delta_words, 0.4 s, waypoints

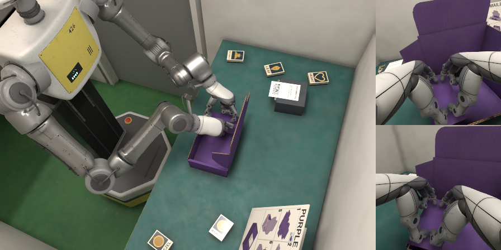R -21 1102 600, 21 85 49, 92 0 -39, 42, tips 12 11 130, 16 91 132, 7 47 80, -11 43 71. L -14 1100 617, -11 91 -41, -96 0 28, 49, tips 11 -4 129, 16 -91 132, 7 -47 80, -11 -43 71. Base. Camera 1188, -12 87 47, 99 13 0

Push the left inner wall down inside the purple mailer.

R right 1 down 11 away 2 tipaway 0 open 1t499499501i500500500m500500500r500500500 L right 11 up 13 away 29 tipaway 0 close 6t501494501i500500500m500500501r500500500 B500500500
